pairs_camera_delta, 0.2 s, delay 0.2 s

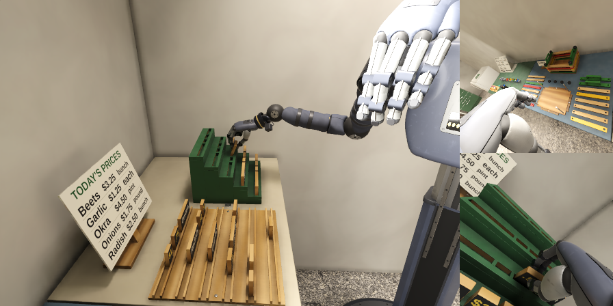R 23 -35 1225, -32 79 52, -94 -33 -7, 7, tips 15 36 124, 24 58 125, 6 58 125, -10 43 56, -22 42 51. L 205 -67 366, 3 91 41, 72 -31 62, 96, tips 15 12 123, 21 -106 124, 4 -106 125, -13 -107 122, -28 -104 102. Base. Camera 633, -3 -91 -41

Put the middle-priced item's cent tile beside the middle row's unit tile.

R: position x=+0 y=+6 z=-3 rotation rx=-1.4 ry=+1.5 rz=-4.4 grip=-7 thumb thumb_x=+1 thumb_y=+15 thumb_z=-5 index index_x=-2 index_y=-8 index_z=-3 middle middle_x=-1 middle_y=-8 middle_z=-4 ring ring_x=-1 ring_y=+0 ring_z=+1 little little_x=+1 little_y=+0 little_z=+0 | L: position x=+0 y=+0 z=+0
